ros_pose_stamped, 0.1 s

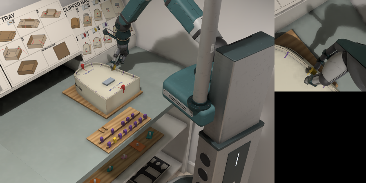R 570 141 899, -23 55 -80, 35 -72 -60, 18, tips 21 7 125, 20 39 114, 5 40 64. Base. Camera -830 993 1979, 65 -46 -60, -57 -82 1
pose: {position: {x: 0.5695, y: 0.1414, z: 0.8992}, orientation: {x: -0.926, y: -0.206, z: 0.057, w: 0.310}}
gripper: {position: 0.0183}
thumb: {thumb_x: 0.0210, thumb_y: 0.0065, thumb_z: 0.1249}
index: {index_x: 0.0200, index_y: 0.0394, index_z: 0.1139}
middle: {middle_x: 0.0054, middle_y: 0.0402, middle_z: 0.0636}
base: {forward: 0.0000, left: 0.0000, turn_left: 0.000}

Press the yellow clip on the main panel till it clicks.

pose: {position: {x: 0.5700, y: 0.1398, z: 0.9076}, orientation: {x: -0.926, y: -0.206, z: 0.057, w: 0.310}}
gripper: {position: 0.0164}
thumb: {thumb_x: 0.0210, thumb_y: 0.0077, thumb_z: 0.1249}
index: {index_x: 0.0201, index_y: 0.0389, index_z: 0.1133}
